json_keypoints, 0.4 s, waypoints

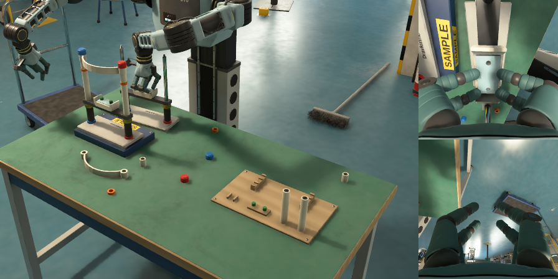R 433 -495 908, -37 -10 -92, 29 -96 -1, 29, tips 18 -23 131, 19 23 131, -19 23 131, -19 -22 131. L 238 -83 866, -1 0 -100, -99 -14 1, 22, tips 19 19 108, 19 -19 108, -19 -19 108, -19 19 108. Base. Camera 1589 1211 1787, -69 -50 -52, -59 81 0
{"right": {"points": [478.0, -482.5, 1018.7, 426.3, -471.4, 908.2, 440.6, -518.7, 907.8], "thumb": [18.3, -23.1, 131.3], "index": [18.6, 22.5, 130.8], "middle": [-18.6, 22.7, 131.0], "ring": [-18.6, -22.4, 130.7]}, "left": {"points": [238.4, -82.8, 986.0, 216.9, -85.7, 866.1, 258.6, -80.0, 865.8], "thumb": [18.6, 19.2, 108.2], "index": [18.6, -19.2, 108.1], "middle": [-18.6, -19.3, 108.3], "ring": [-18.6, 19.1, 108.2]}, "base": [0.0, 0.0, 0.000]}

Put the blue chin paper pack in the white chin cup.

{"right": {"points": [477.9, -482.6, 1018.6, 426.2, -471.5, 908.1, 440.5, -518.9, 907.7], "index": [18.6, 22.6, 130.8], "middle": [-18.6, 23.0, 131.0], "ring": [-18.6, -22.7, 130.8]}, "left": {"points": [238.9, -83.1, 984.6, 212.6, -86.6, 864.7, 263.8, -79.5, 864.4], "thumb": [18.6, 24.4, 109.3], "index": [18.6, -24.3, 109.2], "middle": [-18.6, -25.4, 109.2], "ring": [-18.6, 24.4, 109.3]}, "base": [-0.2, 0.0, 0.000]}
